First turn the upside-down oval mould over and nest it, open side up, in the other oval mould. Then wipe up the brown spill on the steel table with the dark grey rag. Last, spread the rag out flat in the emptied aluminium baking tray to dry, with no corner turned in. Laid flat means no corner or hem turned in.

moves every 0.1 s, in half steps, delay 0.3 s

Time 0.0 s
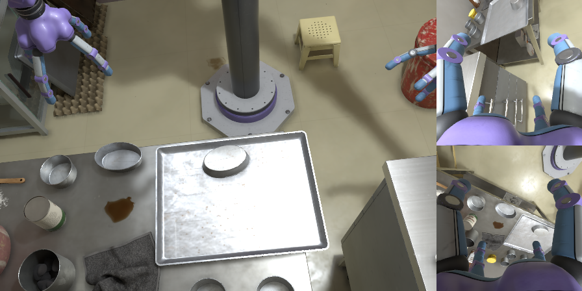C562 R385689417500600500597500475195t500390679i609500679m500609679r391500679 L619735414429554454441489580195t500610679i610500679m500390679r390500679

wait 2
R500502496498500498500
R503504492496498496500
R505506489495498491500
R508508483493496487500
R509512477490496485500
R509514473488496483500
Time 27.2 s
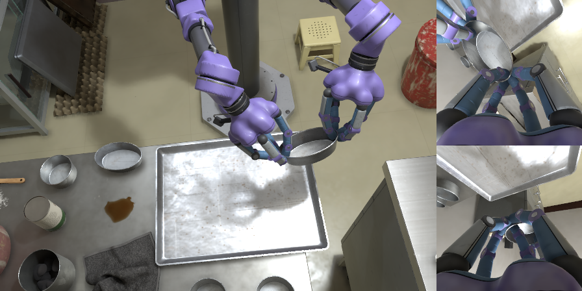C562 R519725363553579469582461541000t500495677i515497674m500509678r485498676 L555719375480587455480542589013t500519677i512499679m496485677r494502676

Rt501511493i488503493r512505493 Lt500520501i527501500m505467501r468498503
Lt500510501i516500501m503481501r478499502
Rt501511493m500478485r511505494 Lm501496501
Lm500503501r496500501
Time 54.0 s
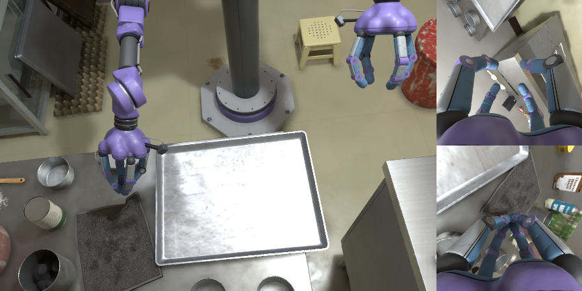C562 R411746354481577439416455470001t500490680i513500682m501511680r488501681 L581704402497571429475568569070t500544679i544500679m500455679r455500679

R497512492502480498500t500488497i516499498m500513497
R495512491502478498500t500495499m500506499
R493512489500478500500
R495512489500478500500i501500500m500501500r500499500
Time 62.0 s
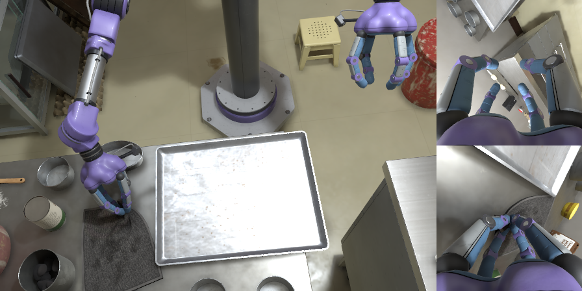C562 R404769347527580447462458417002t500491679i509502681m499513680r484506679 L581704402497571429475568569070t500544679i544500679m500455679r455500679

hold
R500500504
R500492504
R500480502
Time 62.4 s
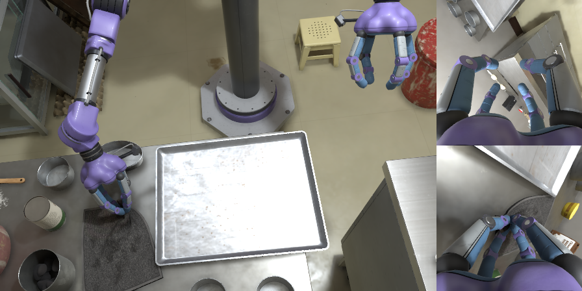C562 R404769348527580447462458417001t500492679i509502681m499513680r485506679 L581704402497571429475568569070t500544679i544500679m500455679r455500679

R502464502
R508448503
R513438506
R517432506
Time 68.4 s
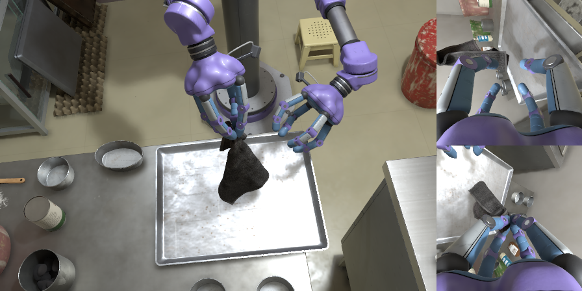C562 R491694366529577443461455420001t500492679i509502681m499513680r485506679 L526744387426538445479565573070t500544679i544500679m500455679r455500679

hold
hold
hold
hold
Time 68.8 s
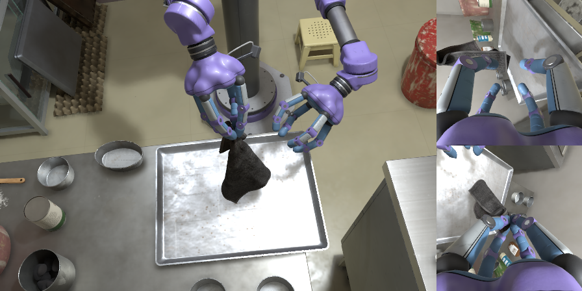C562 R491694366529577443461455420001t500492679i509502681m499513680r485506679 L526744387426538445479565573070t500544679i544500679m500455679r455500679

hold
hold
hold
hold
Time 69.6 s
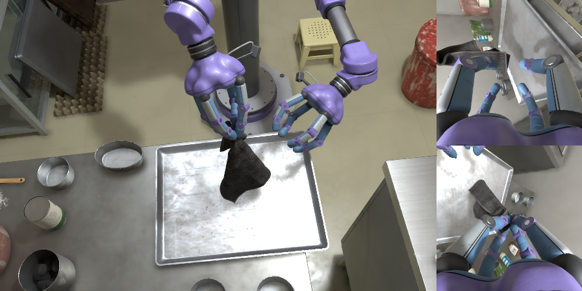C562 R491694366529577443461455420001t500492679i509502681m499513680r485506679 L526744387426538445479565573070t500544679i544500679m500455679r455500679

hold
hold
hold
hold
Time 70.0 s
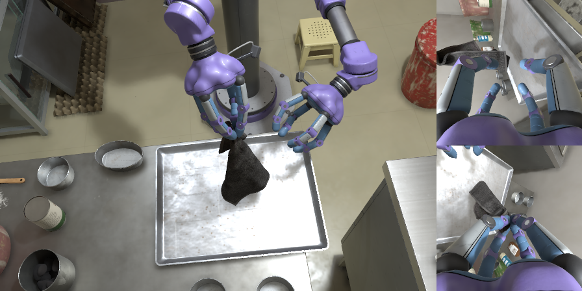C562 R491694366529577443461455420001t500492679i509502681m499513680r485506679 L526744387426538445479565573070t500544679i544500679m500455679r455500679

hold
hold
hold
hold
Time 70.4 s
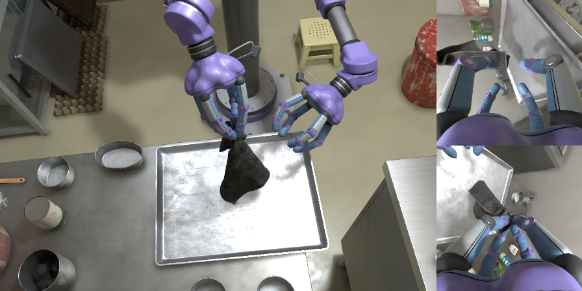C562 R491694366529577443461455420001t500492679i509502681m499513680r485506679 L526744387426538445479565573070t500544679i544500679m500455679r455500679

hold
hold
hold
hold
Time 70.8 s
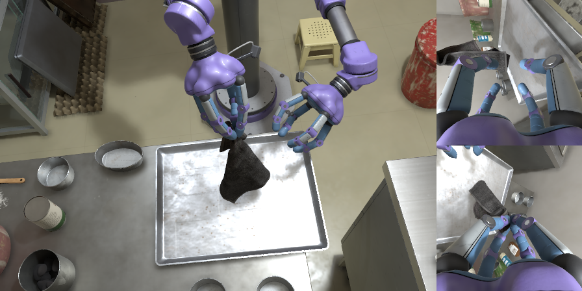C562 R491694366529577443461455420001t500492679i509502681m499513680r485506679 L526744387426538445479565573070t500544679i544500679m500455679r455500679

hold
hold
hold
hold
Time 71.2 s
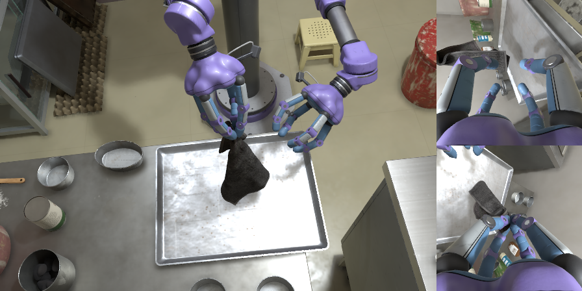C562 R491694366529577443461455420001t500492679i509502681m499513680r485506679 L526744387426538445479565573070t500544679i544500679m500455679r455500679

hold
hold
hold
hold
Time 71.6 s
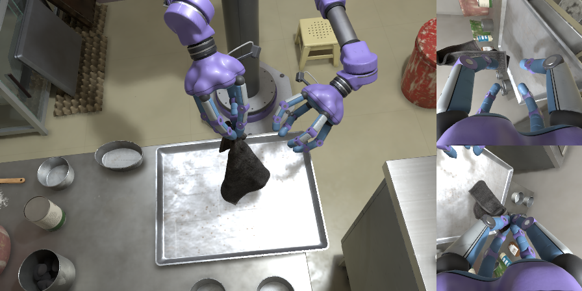C562 R491694366529577443461455420001t500492679i509502681m499513680r485506679 L526744387426538445479565573070t500544679i544500679m500455679r455500679

hold
hold
hold
R500500500500502500500
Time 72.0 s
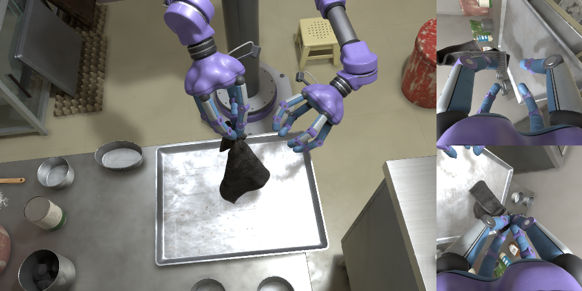C562 R491694366529577443461455420001t500492679i509502681m499513680r485506679 L526744387426538445479565573070t500544679i544500679m500455679r455500679

R502500502502506498500 L498500500
R502498502502508498500 L498498498
R502498500504512498500 L498498498
R502498500506516497500 L498498498500498500500
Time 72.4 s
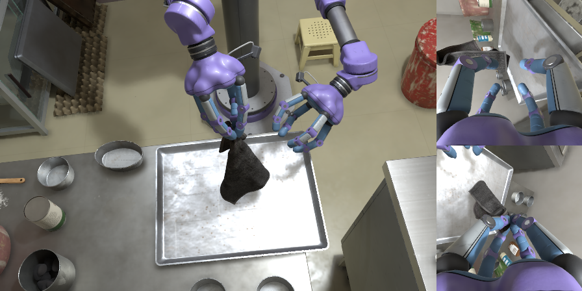C562 R491694366528577442460455420001t500492679i509502681m499513680r485506679 L526744387426538445479565573070t500544679i544500679m500455679r455500679

R504500502507520495500 L496498500
R504500504509524495500 L496498500500498500500
R506498505511530495500 L496498498500498500500
R506496503511532493500 L496498498500496500500
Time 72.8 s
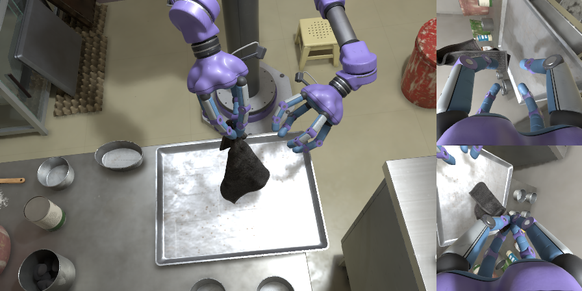C562 R491694366524578443451459423001t500492679i509502681m499513680r485506679 L526744387426538444479565573070t500544679i544500679m500455679r455500679

R506498503511534493500 L494496497500496500500
R504500502511536493500 L494496495500496500500
R506498503513536493500 L494496495500496500500
R504496502513534493500r533493477 L492496497500496500500
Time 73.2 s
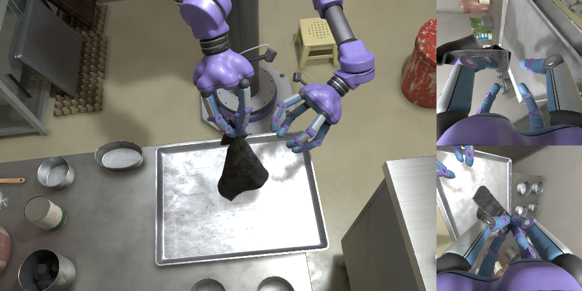C562 R492694367516582444433467433001t500492679i509502681m499513680r485507678 L525743386428538442477566572070t500544679i544500679m500455679r455500679

R506498505513534493500 L493496495500496500500
R506498503513536493500 L493496495500496500500
R506498503513536493500 L494496495502496498500
R506498503511536491500 L493496495502496498500
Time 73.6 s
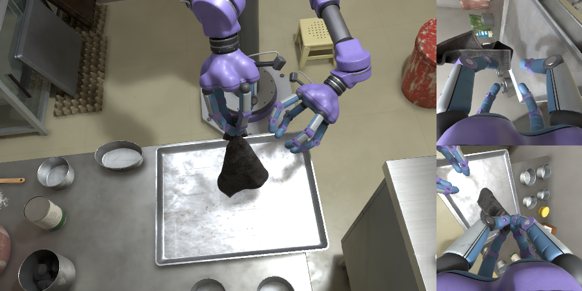C562 R493694368507586449416477450001t500492679i509502681m500513680r486507678 L524742385429538440475565571070t500544679i544500679m500455679r455500679

R506500503511536491500 L494494495500496500500
R504498502513534493500 L494496497500496500500
R504498502513534493500 L494496497500496500500
R504498502511532493500 L494496497500496500500
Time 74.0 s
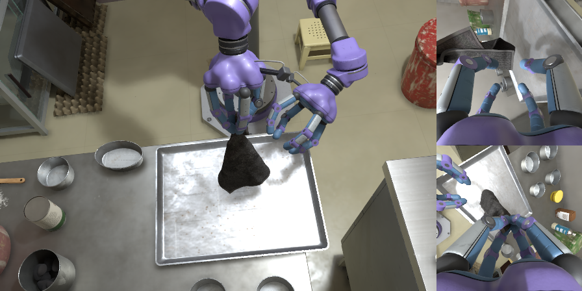C562 R494694369499590456405486473001t500492679i509502681m500513680r486508678 L522741384431539439473565571070t500544679i544500679m500455679r455500679

R504498502511530493500 L496498498
R504498502511526493500 L496498498500498500500
R502498500509522495500
R502500502506518497500 L498498500500498500500
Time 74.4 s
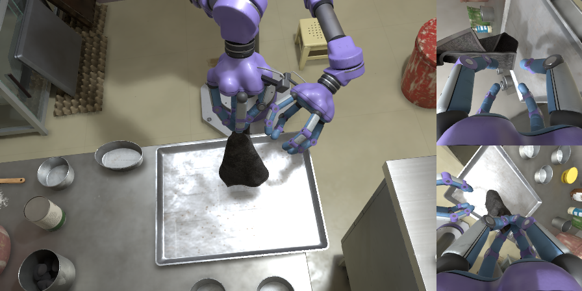C562 R494694370494594465400492496001t500492679i509502681m500513680r487508678 L521740383433539437471565570070t500544679i544500679m500455679r455500679

R502498500504514496500
R502500500504510498500 L500500500
R500500500502506498500
hold
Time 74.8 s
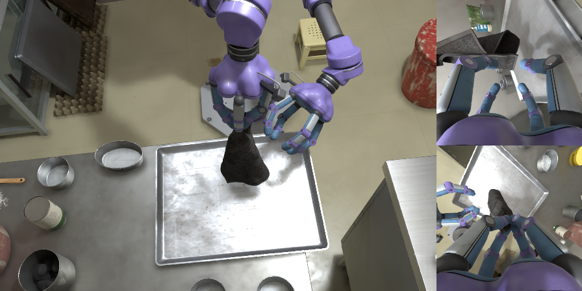C562 R495694370492596472401495511001t500492679i509502681m501513680r487508678 L521740383434539436470565570070t500544679i544500679m500455679r455500679

hold
hold
hold
hold
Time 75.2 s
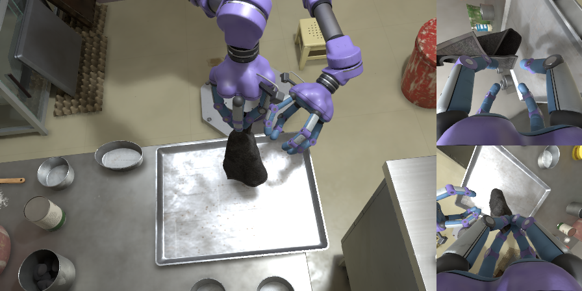C562 R495694370492596474401496515001t500492679i509502681m501513680r487508678 L521740383434539436470565570070t500544679i544500679m500455679r455500679

R500498500500502500500
hold
hold
hold
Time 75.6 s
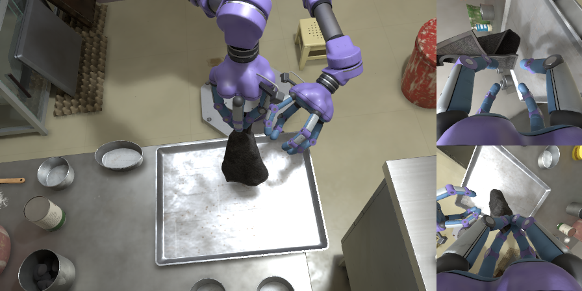C562 R495694370492596474401496515001t500492679i509502681m501513680r487508678 L521740383434539436470565570070t500544679i544500679m500455679r455500679

hold
hold
hold
hold
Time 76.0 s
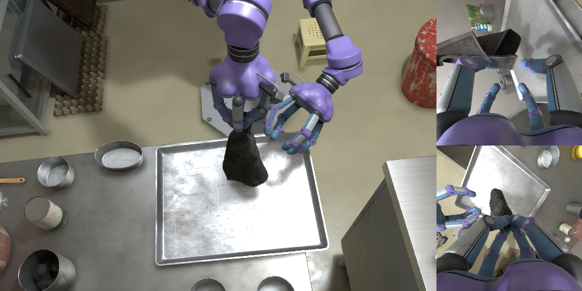C562 R495693370492596474401496516001t500492679i509502681m501513680r487508678 L521740383434539436470565570070t500544679i544500679m500455679r455500679

hold
hold
hold
hold
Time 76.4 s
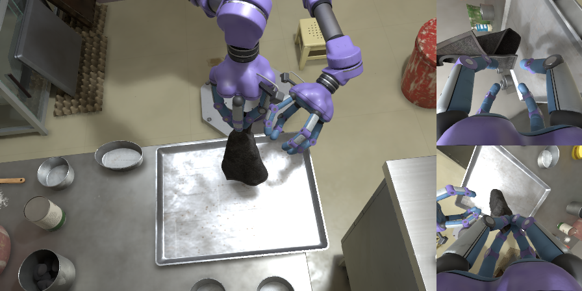C562 R495693370492596474401496516001t500492679i509502681m501513680r487508678 L521740383434539436470565570070t500544679i544500679m500455679r455500679

hold
hold
hold
hold
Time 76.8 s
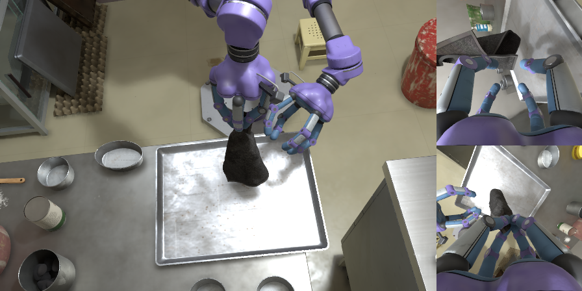C562 R495693370492596474401496516001t500492679i509502681m501513680r487508678 L521740383434539436470565570070t500544679i544500679m500455679r455500679

hold
hold
hold
hold
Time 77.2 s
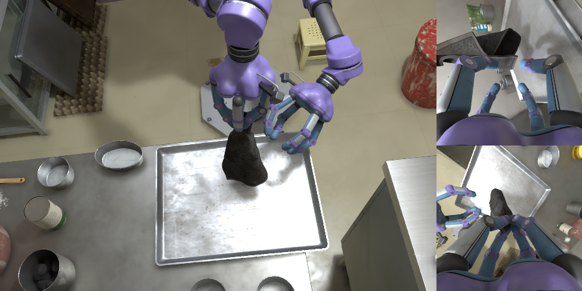C562 R495693370492596474401496516001t500492679i509502681m501513680r487508678 L521740383434539436470565570070t500544679i544500679m500455679r455500679

hold
hold
hold
hold
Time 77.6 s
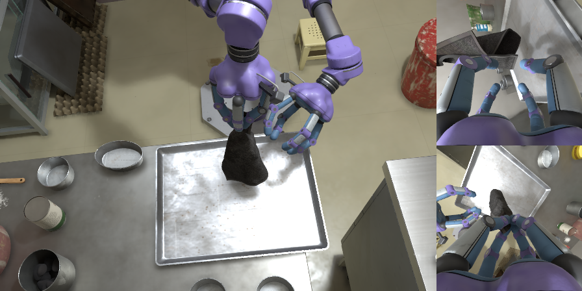C562 R495693370492596474401496516001t500492679i509502681m501513680r487508678 L521740383434539436470565570070t500544679i544500679m500455679r455500679

hold
R502500500 L506500499
R504500498 L512502497
R510500497 L525502497500498498500
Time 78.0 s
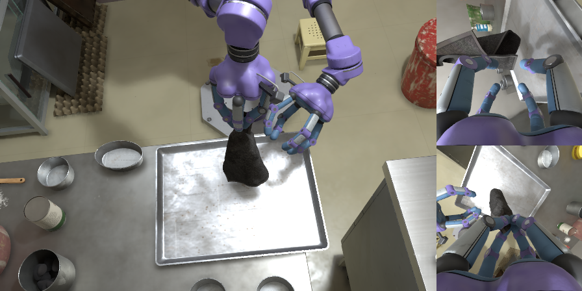C562 R495693370492596474401496516001t500492679i509502681m501513680r487508678 L521740383434539436470565570070t500544679i544500679m500455679r455500679

R519500496 L536504498502496498500
R527500495 L549504497502494498500
R537500494 L557506494502494498500
R545498491 L559506493502494498500
